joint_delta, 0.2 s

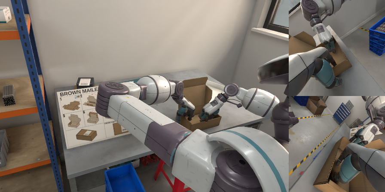R joints 68 56 -42 103 93 -70 -65, 681 -258 24, 21 2 -98, -4 100 1, 14, tips 21 34 153, 23 83 155, 8 54 93. L joints 119 25 -104 94 102 -49 -26, 690 -91 57, 0 12 -99, -3 99 12, 26, tips 22 -29 153, 21 -97 155, 8 -55 92. Torso joints 420. Base. Camera -126 542 800, 79 -35 -51, -38 -92 6

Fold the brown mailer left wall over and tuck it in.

R498492491489491499496499t502503500i500506501m500500500 L504493486487504490501495t500496500i500501500m500500500 T499 B500500500
